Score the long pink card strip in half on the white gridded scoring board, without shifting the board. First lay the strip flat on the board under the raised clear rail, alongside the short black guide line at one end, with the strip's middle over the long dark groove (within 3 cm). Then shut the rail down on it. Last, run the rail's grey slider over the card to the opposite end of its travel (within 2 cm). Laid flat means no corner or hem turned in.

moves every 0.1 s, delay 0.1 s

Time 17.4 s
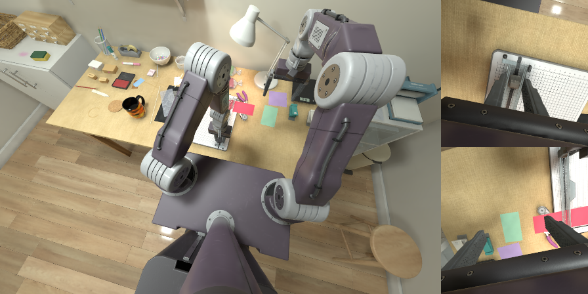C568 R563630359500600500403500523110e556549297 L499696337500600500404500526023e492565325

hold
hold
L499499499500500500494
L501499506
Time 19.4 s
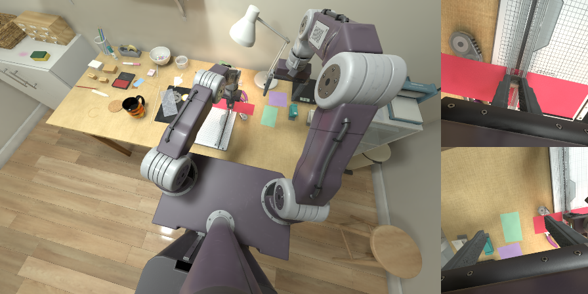C568 R563630359500600500403500523110e556549297 L516696397504599513404500527018e490595339

L507498526509500497500
L505498519507500498500
L502498509
hold
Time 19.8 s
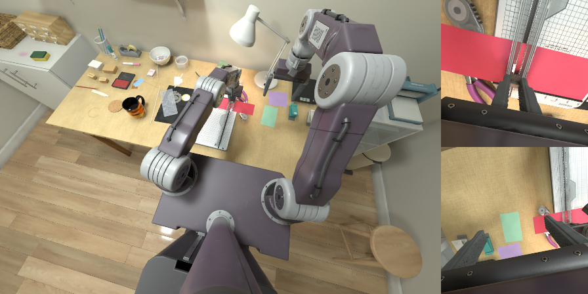C568 R563630359500600500403500523110e556549297 L518695408506597524404500526018e490601339

hold
L500499499
L500499499501500499519
hold
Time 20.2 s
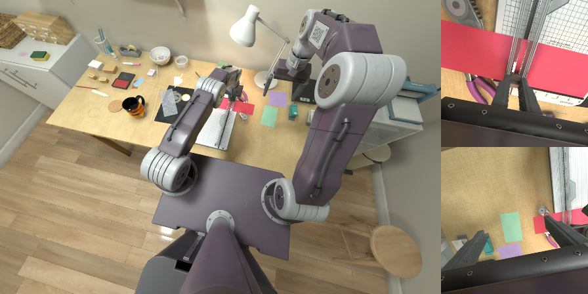C568 R563630359500600500403500523110e556549296 L519695409506597525404500526017e490602339

hold
L500499499500500500500
L500494498
L499486496
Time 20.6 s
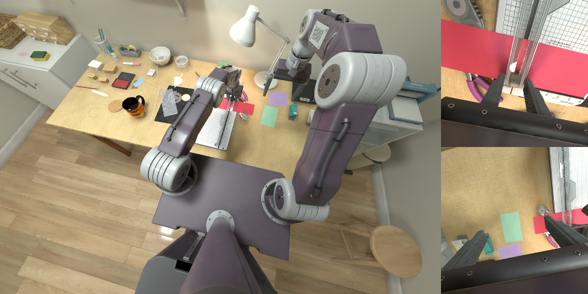C568 R563630359500600500403500523110e556549297 L519695409507597525404500526036e490601339

L498478493500500500540
L497474489499500500540
L495472482498500500540
L492472472496500501534
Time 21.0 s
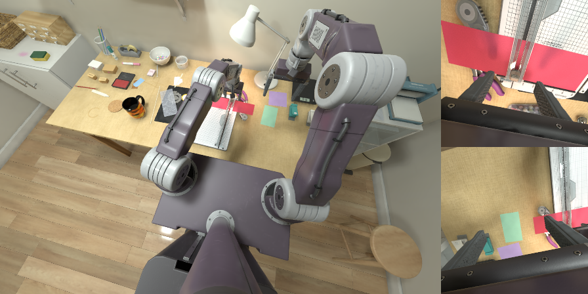C568 R563630359500600500403500523110e556549297 L518686406507597525404500526090e490591338

L490473465495500502500
L490474463494500502500
L491477467495500501500
L493482475496500501500
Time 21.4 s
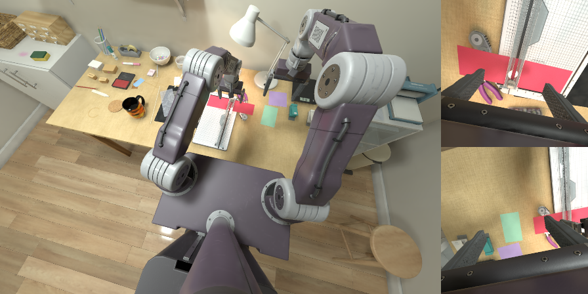C568 R563630359500600500403500523110e556549297 L514675392505598519404500526110e488574332

L496489485497500501500
L499495493
hold
hold
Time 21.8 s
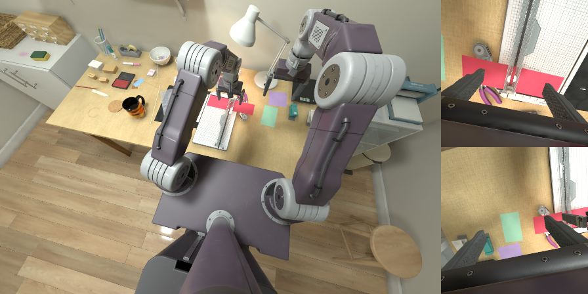C568 R563630359500600500403500523110e556549297 L513671387504599516404500526110e487567329

hold
hold
hold
hold
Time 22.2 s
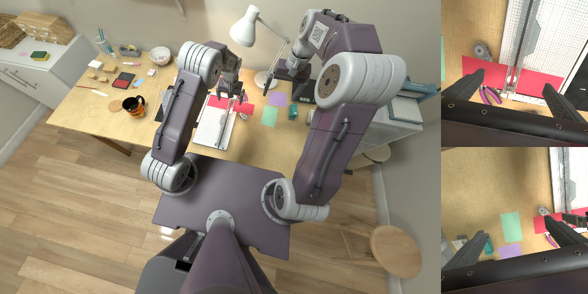C568 R563630359500600500403500523110e556549297 L513671387504599516404500526110e487567329

hold
hold
hold
hold
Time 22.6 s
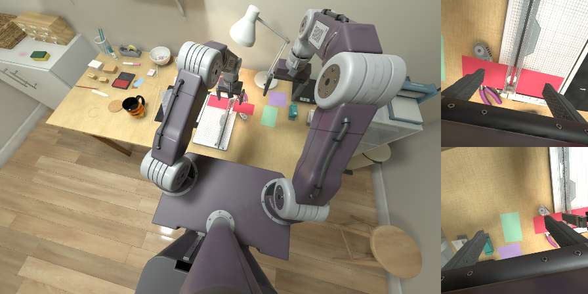C568 R563630359500600500403500523110e556549297 L513671387504599515404500526110e487567329

done
